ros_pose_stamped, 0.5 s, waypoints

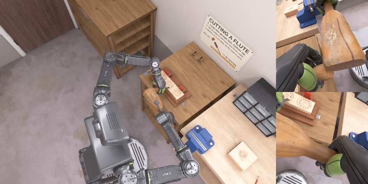R 383 59 982, -28 13 -95, 96 3 -28, 0, tips 13 50 118, 20 38 120, 5 34 117, -11 44 118, -27 49 109. L 420 271 971, -32 -8 -94, -35 93 4, 30, tips -4 -20 122, 21 -62 125, 4 -67 125, -13 -69 123, -27 -64 109. Base. Camera 107 -254 2278, 14 39 -91, 93 -37 -2
right_pose: {position: {x: 0.3827, y: 0.0592, z: 0.9820}, orientation: {x: -0.693, y: -0.704, z: 0.054, w: 0.148}}
right_gripper: {position: 0.0000}
right_thumb: {thumb_x: 0.0128, thumb_y: 0.0496, thumb_z: 0.1177}
right_index: {index_x: 0.0199, index_y: 0.0381, index_z: 0.1203}
right_middle: {middle_x: 0.0052, middle_y: 0.0344, middle_z: 0.1168}
right_ring: {ring_x: -0.0108, ring_y: 0.0440, ring_z: 0.1182}
right_little: {little_x: -0.0274, little_y: 0.0493, little_z: 0.1093}
left_pose: {position: {x: 0.4201, y: 0.2706, z: 0.9707}, orientation: {x: 0.181, y: -0.969, z: 0.011, w: 0.169}}
left_gripper: {position: 0.0296}
left_thumb: {thumb_x: -0.0043, thumb_y: -0.0199, thumb_z: 0.1217}
left_index: {index_x: 0.0207, index_y: -0.0623, index_z: 0.1246}
left_middle: {middle_x: 0.0044, middle_y: -0.0668, middle_z: 0.1252}
left_ring: {ring_x: -0.0135, ring_y: -0.0692, ring_z: 0.1232}
left_little: {little_x: -0.0271, little_y: -0.0636, little_z: 0.1091}
base: {forward: 0.0000, left: 0.0000, turn_left: 0.000}

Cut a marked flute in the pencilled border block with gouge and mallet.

right_pose: {position: {x: 0.2985, y: 0.0329, z: 1.0296}, orientation: {x: -0.598, y: -0.775, z: 0.052, w: 0.195}}
right_thumb: {thumb_x: 0.0198, thumb_y: 0.0806, thumb_z: 0.0998}
right_index: {index_x: 0.0176, index_y: 0.0190, index_z: 0.1070}
right_middle: {middle_x: 0.0047, middle_y: 0.0347, middle_z: 0.1178}
right_ring: {ring_x: -0.0113, ring_y: 0.0435, ring_z: 0.1185}
right_little: {little_x: -0.0265, little_y: 0.0463, little_z: 0.1083}
left_pose: {position: {x: 0.4125, y: 0.2660, z: 0.9730}, orientation: {x: 0.178, y: -0.969, z: 0.010, w: 0.174}}
left_gripper: {position: 0.0164}
left_thumb: {thumb_x: 0.0139, thumb_y: -0.0586, thumb_z: 0.1101}
left_index: {index_x: 0.0206, index_y: -0.0467, index_z: 0.1187}
left_middle: {middle_x: 0.0042, middle_y: -0.0568, middle_z: 0.1220}
left_ring: {ring_x: -0.0118, ring_y: -0.0585, ring_z: 0.1202}
left_little: {little_x: -0.0271, little_y: -0.0624, little_z: 0.1091}
base: {forward: -0.0003, left: -0.0002, turn_left: 0.000}
